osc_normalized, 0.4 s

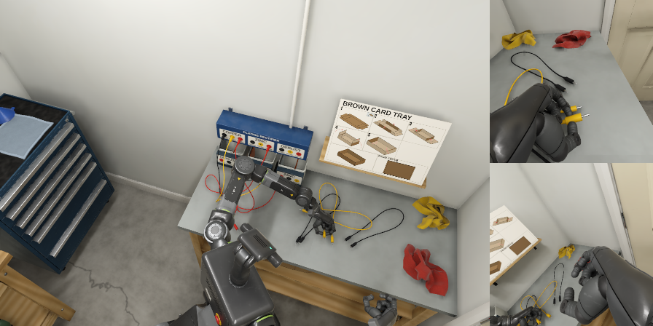R 425 -262 371, 31 85 -42, 94 -35 -1, 9, tips 17 29 106, 18 64 108, 6 43 74, -10 40 66, -22 39 59. L 525 97 38, -24 -47 -85, -89 45 0, 1, tips 17 -34 106, 18 -57 108, 7 -43 64, -10 -41 58, -21 -40 52. Base. Camera -111 -399 1602, 25 54 -81, 90 -44 -1

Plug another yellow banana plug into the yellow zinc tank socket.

[-0.002, 0.001, 0.001, 0.000, 0.000, 0.000, 0.80, 0.000, 0.000, 0.000, 0.000, 0.000, 0.000, 0.000, 0.000, 0.000, 0.000, 0.000, 0.000, 0.000, 0.000, 0.000, 0.003, -0.009, 0.448, -0.177, 0.059, 0.435, 1.00, 0.000, 0.000, 0.000, 0.000, 0.000, 0.000, 0.000, -0.014, -0.004, -0.006, -0.005, -0.005, 0.000, 0.000, 0.000, 0.000, 0.000, 0.000]
